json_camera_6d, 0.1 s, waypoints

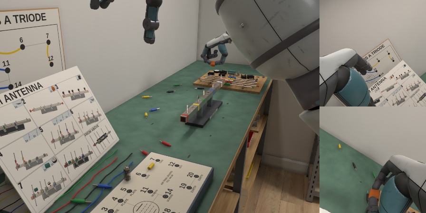R 274 -216 1488, -4 93 36, -88 -21 42, 8, tips 25 37 133, 26 76 135, 9 55 79. L -71 -181 581, -34 75 56, 72 59 -35, 119, tips 21 14 152, 30 -130 154, 6 -130 154. Base. Camera 498, 0 -93 -37
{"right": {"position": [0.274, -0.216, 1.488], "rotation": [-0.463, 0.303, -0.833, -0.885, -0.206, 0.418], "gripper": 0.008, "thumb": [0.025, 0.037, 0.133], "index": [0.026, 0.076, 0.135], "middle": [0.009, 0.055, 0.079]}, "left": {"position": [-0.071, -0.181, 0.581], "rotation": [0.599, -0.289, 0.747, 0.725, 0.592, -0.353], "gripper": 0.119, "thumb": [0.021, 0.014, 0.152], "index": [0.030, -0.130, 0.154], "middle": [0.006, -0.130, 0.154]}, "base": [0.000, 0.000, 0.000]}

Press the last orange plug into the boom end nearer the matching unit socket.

{"right": {"position": [0.264, -0.204, 1.459], "rotation": [-0.460, 0.288, -0.840, -0.886, -0.202, 0.416], "gripper": 0.000, "thumb": [0.027, 0.050, 0.128], "index": [0.029, 0.063, 0.128], "middle": [0.009, 0.054, 0.080]}, "left": {"position": [-0.071, -0.180, 0.582], "rotation": [0.600, -0.292, 0.745, 0.725, 0.592, -0.352], "gripper": 0.119, "thumb": [0.021, 0.013, 0.152], "index": [0.030, -0.130, 0.154], "middle": [0.006, -0.130, 0.154]}, "base": [0.000, 0.000, 0.000]}
